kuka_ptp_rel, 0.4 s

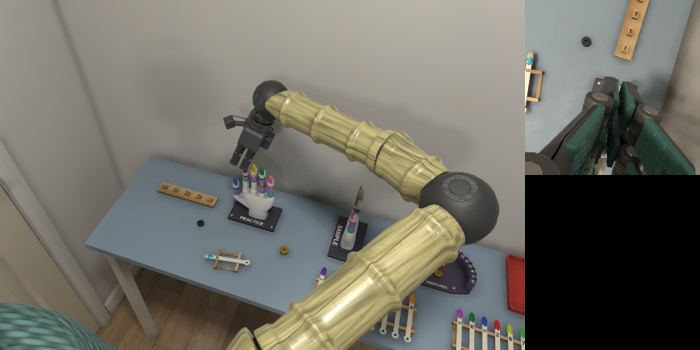R joints 114 53 64 103 -63 -65 -34, 747 -220 1012, 2 34 -94, 97 -24 -6, 3. Torso joints 632. Base. Camera -42 -338 1824, 67 5 -74, 8 -100 0

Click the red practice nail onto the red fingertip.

PTP_REL {A1 -0.10, A2 -0.07, A3 -0.02, A4 -0.13, A5 0.01, A6 0.08, A7 -0.09}
GRIP(0.0)
